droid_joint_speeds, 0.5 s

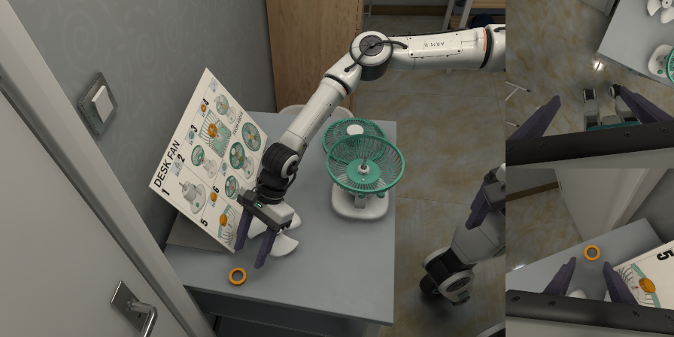R joints 90 30 -114 59 -78 39 3, 708 -209 66, 46 22 -86, 42 -91 -1, 59. L joints 116 30 -84 107 118 -101 81, 361 94 326, 0 0 -100, 0 -100 0, 128. Torso joints 348. Base. Camera 754 259 926, -13 -63 -76, -94 33 -12

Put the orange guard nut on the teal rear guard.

[-0.07, -0.12, -0.05, -0.14, -0.10, -0.14, 0.23, 0.54, 0.00, 0.00, 0.00, 0.00, 0.00, 0.00, 0.00, 0.00, 0.000, 0.000, 0.000, 0.000]
